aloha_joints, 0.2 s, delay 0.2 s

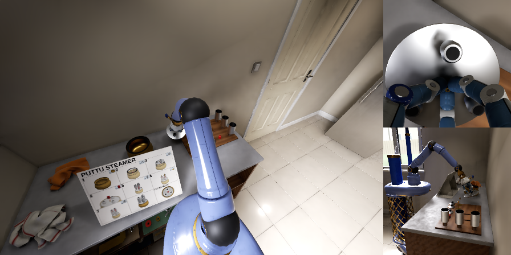R joints 7 41 1 93 -6 15 90, 688 -74 129, 50 -7 -86, -5 -100 6, 3, tips 0 -9 146, 8 5 146, -8 5 147. Torso joints 595. Base. Camera 15 116 785, 66 -31 -68, -42 -91 0
[0.122, 0.715, 0.015, 1.632, -0.100, 0.261, 1.577, 0.02, 0.000, -0.009, 0.146, 0.008, 0.005, 0.146, -0.008, 0.005, 0.147, 0.595, 0.000, 0.000, 0.000]

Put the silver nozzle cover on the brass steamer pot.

[0.079, 0.638, 0.045, 1.762, -0.148, 0.129, 1.496, 0.00, 0.000, 0.001, 0.141, -0.005, -0.003, 0.138, 0.005, -0.003, 0.138, 0.596, 0.000, 0.000, 0.000]
